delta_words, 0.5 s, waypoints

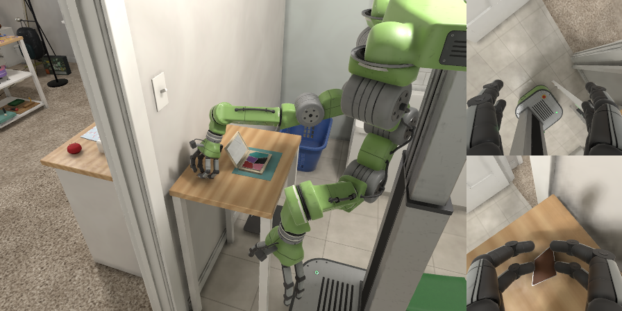R -152 777 1000, -38 89 -26, -56 0 83, 20, tips 18 -20 129, 18 16 128, -18 23 130, -18 -23 130. L 80 718 517, -20 98 4, -53 -14 84, 126, tips 18 74 147, 18 -74 147, -18 -74 147, -18 74 147. Base. Camera 1644, -2 57 82, 100 3 0

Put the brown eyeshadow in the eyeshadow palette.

R right 19 up 20 near 1 ccw 5 open 1t500500499i500500500m500494498r500507498 L right 0 tipaway 0 B500500500
